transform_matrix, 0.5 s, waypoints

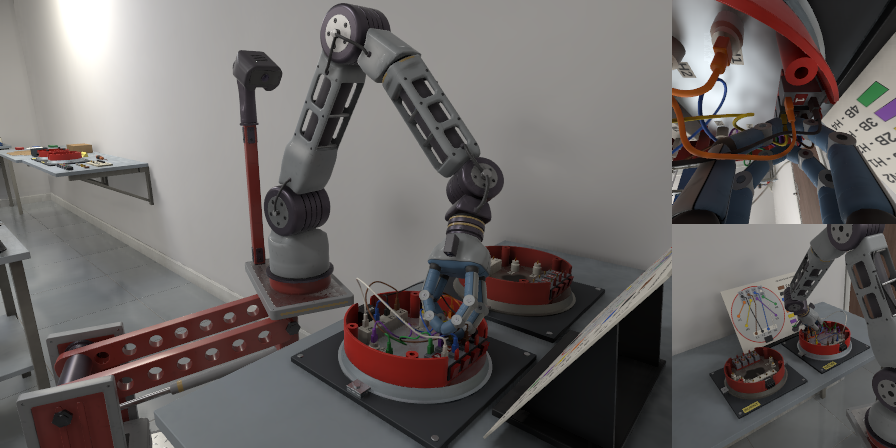R 393 -530 75, -48 -43 -76, 54 -83 13, 0, tips 18 -6 144, 18 8 144, -18 6 147, -18 -2 145. Base. Camera 22 -1037 414, 34 90 -27, 93 -36 -2
matrix: 0.692 0.540 -0.478 0.393 0.349 -0.831 -0.433 -0.530 -0.631 0.133 -0.764 0.075; gripper: 0.000; thumb: 0.018 -0.006 0.144; index: 0.018 0.008 0.144; middle: -0.018 0.006 0.147; ring: -0.018 -0.002 0.145
base: 0.000 0.000 0.000

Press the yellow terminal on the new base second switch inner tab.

matrix: 0.696 0.539 -0.474 0.395 0.349 -0.831 -0.432 -0.531 -0.627 0.135 -0.767 0.074; thumb: 0.018 0.029 0.116; index: 0.018 -0.038 0.102; middle: -0.018 -0.047 0.092; ring: -0.018 0.047 0.093
